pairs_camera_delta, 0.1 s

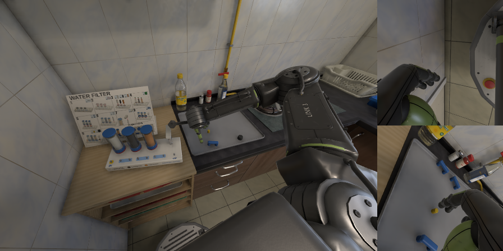R 63 36 648, 25 68 68, 2 -71 70, 94, tips 15 -8 124, 24 101 126, 6 101 125, -10 40 66, -21 39 60. L -236 799 539, 54 84 1, 69 -43 -58, 96, tips 15 12 123, 21 -106 124, 4 -106 125, -13 -107 122, -28 -104 102. Base. Head -25 45. Camera 1441, 0 -71 -71

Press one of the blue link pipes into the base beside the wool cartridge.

R: position x=+39 y=+20 z=+28 rotation rx=-0.1 ry=-4.3 rz=+6.4 thumb thumb_x=+0 thumb_y=+0 thumb_z=+0 middle middle_x=+0 middle_y=+0 middle_z=+0 ring ring_x=+0 ring_y=+0 ring_z=+0 little little_x=+0 little_y=+0 little_z=+0 | L: position x=+0 y=+0 z=+0 rotation rx=+0.0 ry=+0.0 rz=+0.0 | base forward=+0 left=+0 turn_left=+0.0 | head pan=+0.1 tilt=+0.0
